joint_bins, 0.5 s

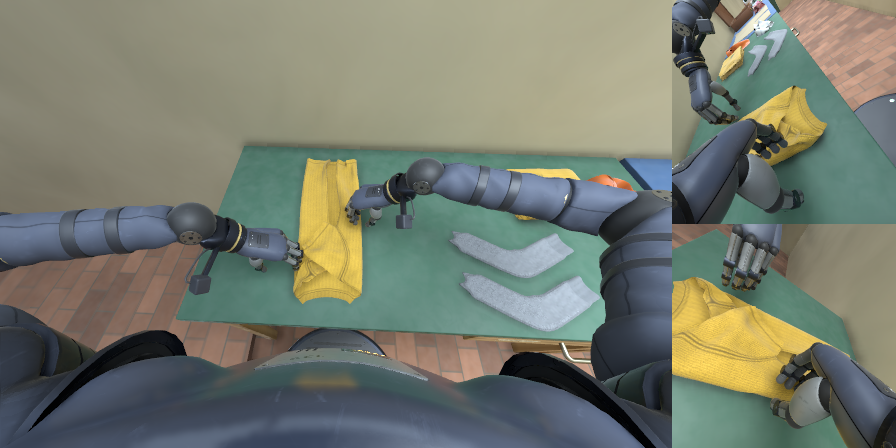R joints 73 43 -92 110 78 -45 -8, 453 -51 848, 0 0 -100, 26 96 0, 20, tips 15 29 124, 21 64 125, 4 64 125, -12 64 121, -28 66 109. L joints 74 71 -103 137 75 -39 -17, 311 154 849, 0 0 -100, -17 99 0, 61, tips 15 -10 125, 21 -86 126, 4 -86 125, -13 -83 122, -27 -82 111. Torso joints 672. Base. Head 3 58. Camera 119 4 1369, 53 3 -85, 5 -100 0

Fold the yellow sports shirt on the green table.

124 160 127 188 64 117 218 86 128 123 128 128 133 128 128 132 128 128 133 128 128 132 128 123 143 137 146 82 124 205 128 128 124 128 128 133 128 128 133 128 128 132 128 128 132 128 129 128 128 128 128 128
